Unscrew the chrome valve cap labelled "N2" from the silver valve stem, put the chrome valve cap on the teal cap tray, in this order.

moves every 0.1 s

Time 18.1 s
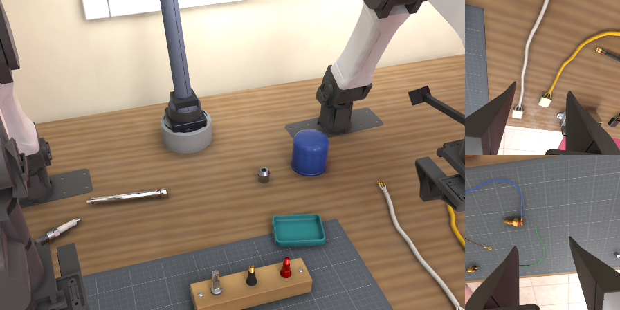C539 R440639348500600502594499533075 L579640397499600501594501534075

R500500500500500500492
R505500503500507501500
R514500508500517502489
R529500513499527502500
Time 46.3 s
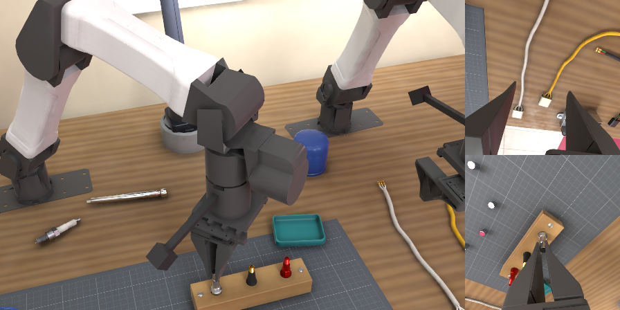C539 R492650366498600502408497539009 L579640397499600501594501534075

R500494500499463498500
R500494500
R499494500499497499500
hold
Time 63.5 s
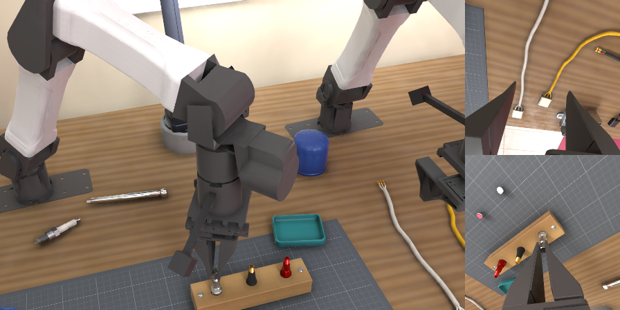C539 R492649365498600501401497514009 L579640397499600501594501534075

hold
R501494501500496498500
hold
hold
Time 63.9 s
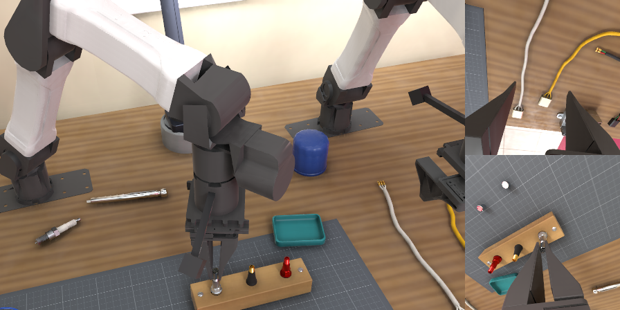C539 R493649366497600502400497508009 L579640397499600501594501534075

R500494501499499498519
hold
hold
hold
R501496500500505498500
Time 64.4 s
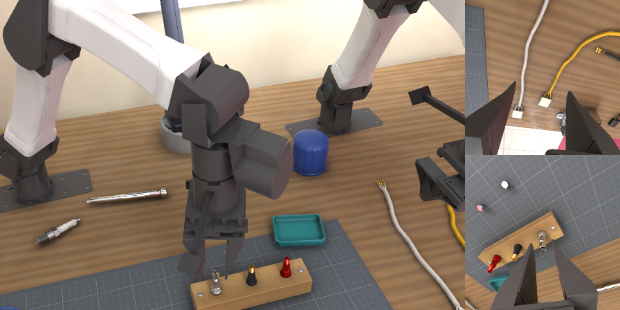C539 R492649366497600501400497508028 L579640397499600501594501534075

R501497500500526500500
R501499501499549501500
R502501500499562501500
R501504503499564501500
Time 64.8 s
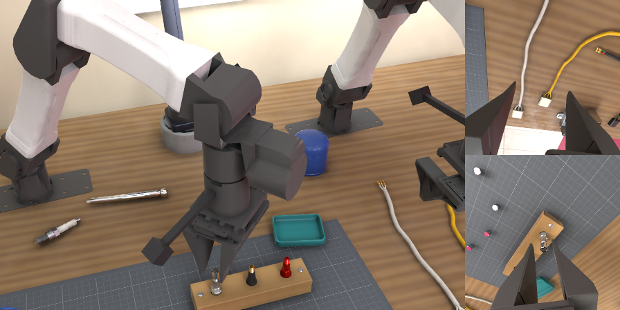C539 R492648365498600501419498559028 L579640397499600501594501534075

R500504504500565502500
R500504504500565502500
R501503502500566502500
R500502501500566502500
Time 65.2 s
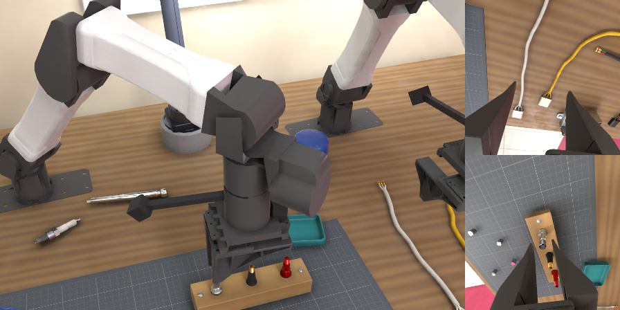C539 R492648367498600501493499600028 L579640397499600501594501534075

R501502501500566502500
R501502501500565502500
R502501500499566501500
R502499499499566500500
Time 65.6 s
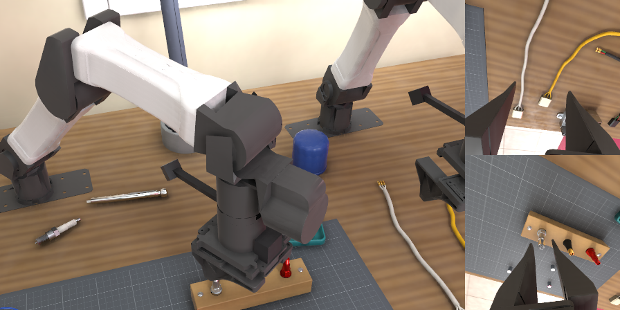C539 R493648367498600501573500568028 L579640397499600501594501534075

R501499500499565500500
R501497500499565500500
R502493499498564499500
R503492497497565499500
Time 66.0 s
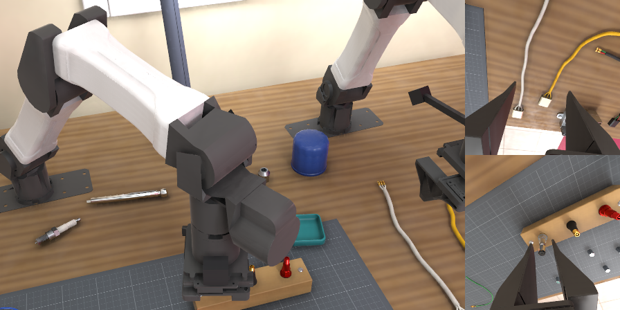C539 R494650368497600503599503487028 L579640397499600501594501534075

R502493496497565499500
R501495496498563499500
R500497498498553499500
R500497499499540499500
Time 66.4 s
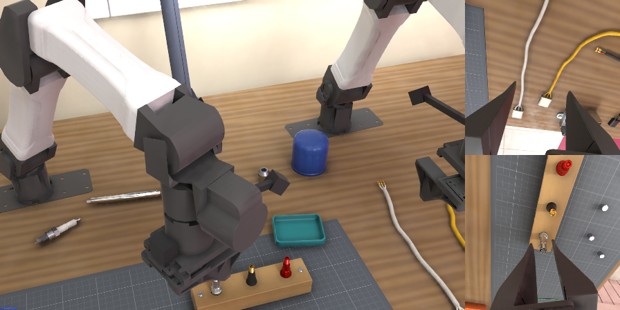C539 R495649367498600502558503418028 L579640397499600501594501534075

R500496498499525499500
R501495499499512499500
hold
R501495501499502498472
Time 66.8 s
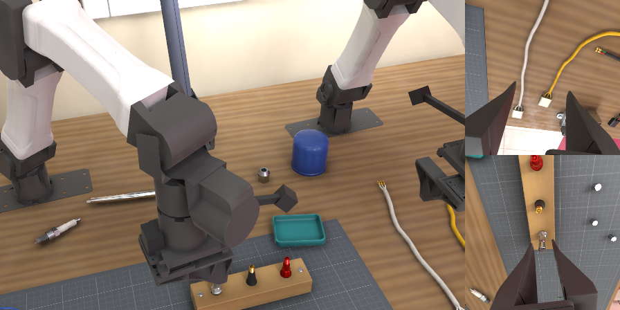C539 R494649367498600502537503407028 L579640397499600501594501534075

hold
hold
hold
R502496501499495498500
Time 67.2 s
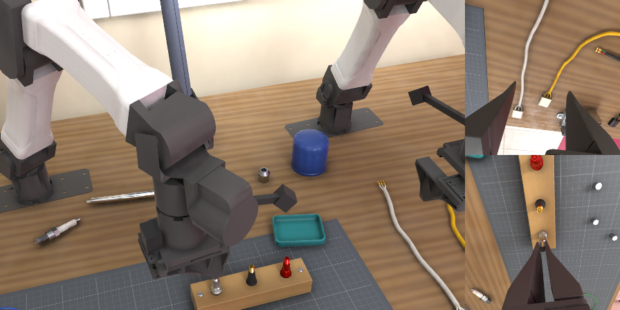C539 R494649367498600502537503407009 L579640397499600501594501534075

R502498500500474499500
R502500501501451499500
R503500502502439499500
R503500503503437498500
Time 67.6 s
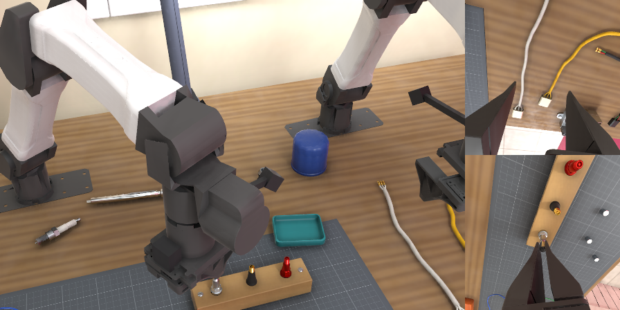C539 R494649367497600501579503439009 L579640397499600501594501534075

R501500501503438498500
R500500500502437498500
R500500500502438498500
R500500499502438498500
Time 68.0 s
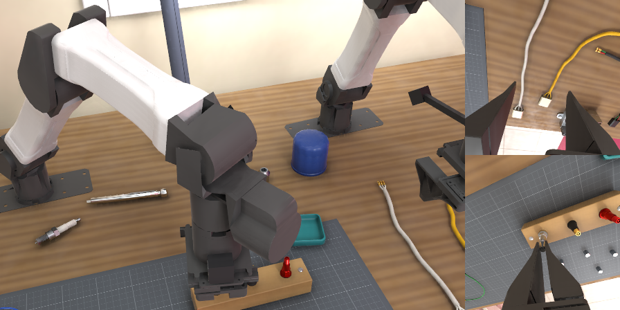C539 R493649368497600502598502519009 L579640397499600501594501534075

R499500499502437498500
R499499498501437498500
R500498497500437498500
R500497496500438498500
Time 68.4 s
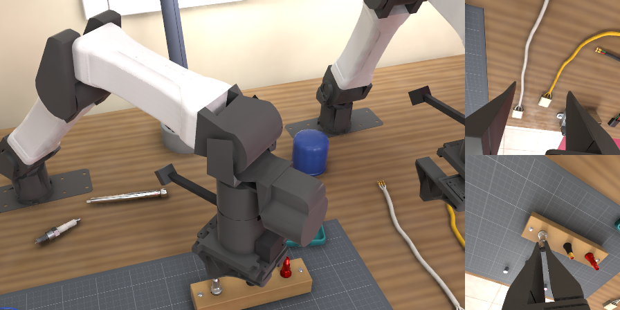C539 R493649368498600502550499587009 L579640397499600501594501534075

R500497497500438498500
R499497497500437497500
R499497496500437497500
R500496496500437498500
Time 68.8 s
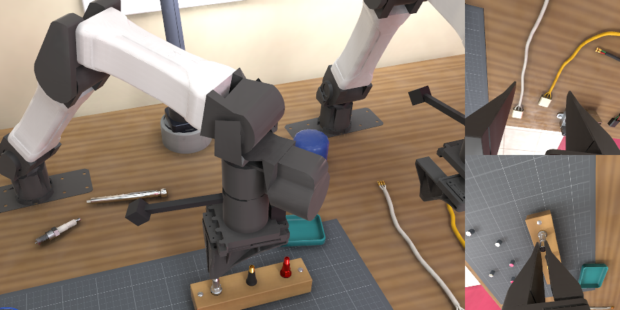C539 R492649367498600502469497595009 L579640397499600501594501534075

R500496496499437498500
R500496496499437498500
R500496497499438498500
R500494497499444498500
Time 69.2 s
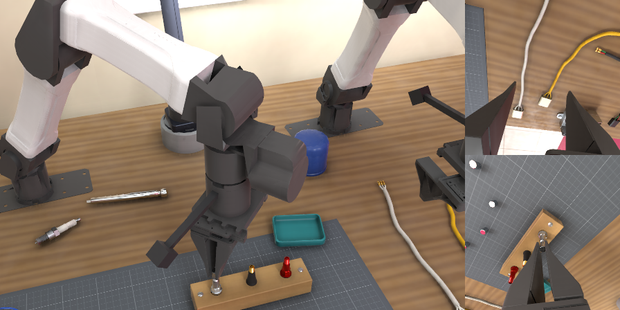C539 R492649366498600502408497538009 L579640397499600501594501534075

R502488498499464498500
R502482498499484498500
R500484499
hold
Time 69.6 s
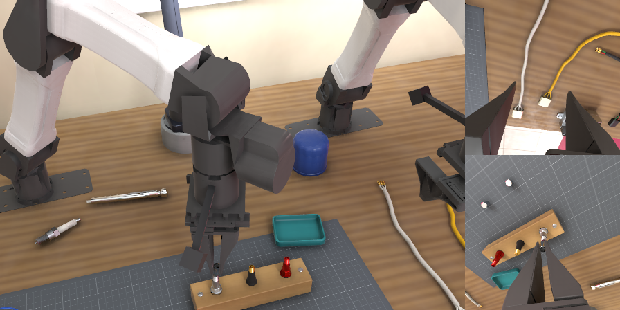C539 R493646366498600502400498507009 L579640397499600501594501534075

hold
R501490498
R503486501
R505483505498501499500
R512485512498501500500
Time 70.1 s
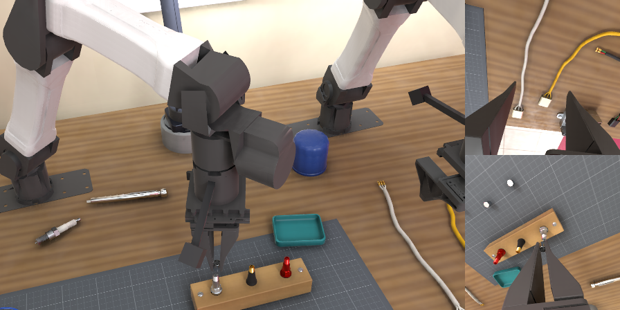C539 R493645366498600502400498508009 L579640397499600501594501534075

R520491522499500501500
R529499529
R535505534
R537508538
